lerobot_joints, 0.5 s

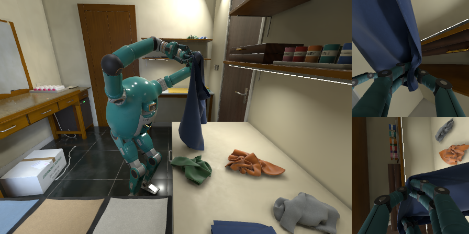R joints 147 66 -63 115 -112 84 66, 511 -53 1345, 93 24 -29, -25 -15 -95, 0, tips 0 -3 145, 12 8 145, -12 3 146. L joints 133 69 -49 126 54 -85 -44, 499 70 1345, 95 -29 -9, 30 85 44, 0, tips 0 12 145, 12 -1 147, -12 -2 146. Torso joints 402. Base. Camera 941 -865 1347, -51 79 -36, 84 54 1
{"right_j1.pos": 146.8, "right_j2.pos": 66.2, "right_j3.pos": -62.7, "right_j4.pos": 114.5, "right_j5.pos": -112.4, "right_j6.pos": 84.3, "right_j7.pos": 66.0, "right_grip.pos": 0, "right_thumb_x.pos": 0.0, "right_thumb_y.pos": -3.1, "right_thumb_z.pos": 144.8, "right_index_x.pos": 11.5, "right_index_y.pos": 8.3, "right_index_z.pos": 145.1, "right_middle_x.pos": -11.5, "right_middle_y.pos": 3.1, "right_middle_z.pos": 146.3, "left_j1.pos": 132.9, "left_j2.pos": 69.4, "left_j3.pos": -49.2, "left_j4.pos": 126.2, "left_j5.pos": 54.2, "left_j6.pos": -84.7, "left_j7.pos": -43.8, "left_grip.pos": 0, "left_thumb_x.pos": 0.0, "left_thumb_y.pos": 11.7, "left_thumb_z.pos": 145.1, "left_index_x.pos": 11.5, "left_index_y.pos": -1.5, "left_index_z.pos": 146.8, "left_middle_x.pos": -11.5, "left_middle_y.pos": -2.4, "left_middle_z.pos": 145.9, "t1.pos": 401.8, "forward.pos": 0.0, "left.pos": 0.0, "turn_left.pos": 0.0}

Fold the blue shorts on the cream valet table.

{"right_j1.pos": 145.9, "right_j2.pos": 65.1, "right_j3.pos": -63.4, "right_j4.pos": 111.4, "right_j5.pos": -113.9, "right_j6.pos": 83.4, "right_j7.pos": 64.4, "right_grip.pos": 0, "right_thumb_x.pos": 0.0, "right_thumb_y.pos": 24.4, "right_thumb_z.pos": 126.0, "right_index_x.pos": 11.5, "right_index_y.pos": -9.7, "right_index_z.pos": 135.5, "right_middle_x.pos": -11.5, "right_middle_y.pos": -19.9, "right_middle_z.pos": 133.3, "left_j1.pos": 130.8, "left_j2.pos": 69.0, "left_j3.pos": -49.6, "left_j4.pos": 122.4, "left_j5.pos": 52.8, "left_j6.pos": -80.4, "left_j7.pos": -46.8, "left_grip.pos": 0, "left_thumb_x.pos": 0.0, "left_thumb_y.pos": -16.9, "left_thumb_z.pos": 128.3, "left_index_x.pos": 11.5, "left_index_y.pos": 21.8, "left_index_z.pos": 132.9, "left_middle_x.pos": -11.5, "left_middle_y.pos": 18.1, "left_middle_z.pos": 134.1, "t1.pos": 401.9, "forward.pos": -0.1, "left.pos": -0.1, "turn_left.pos": 0.0}
